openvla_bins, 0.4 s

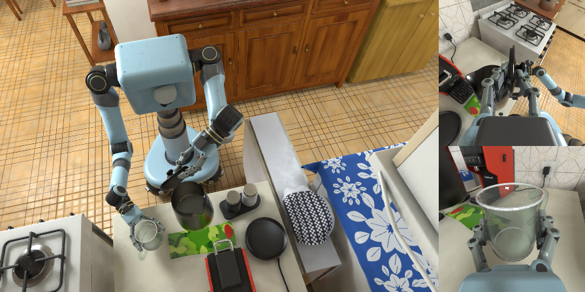R -251 351 1111, 69 66 -30, -72 59 -36, 89. L -122 84 924, -67 73 12, -68 -67 30, 14. Camera 1948, -3 -55 -84

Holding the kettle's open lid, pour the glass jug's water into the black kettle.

127 137 144 129 129 129 148 158 127 99 128 94 79 20
